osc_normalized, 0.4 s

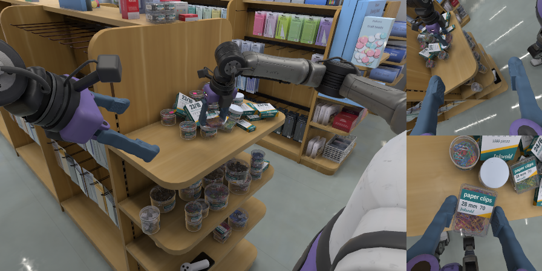R 579 -221 109, 33 -13 -94, -36 -93 0, 53. L 442 141 263, 2 -81 -58, -93 20 -32, 100. Camera 107 346 470, 58 -65 -50, -73 -68 3

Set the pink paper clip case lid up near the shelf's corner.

[0.131, 0.507, -0.045, 0.000, -0.001, 0.392, 0.00, 0.000, 0.001, 0.000, 0.000, 0.000, 0.000, -1.00]
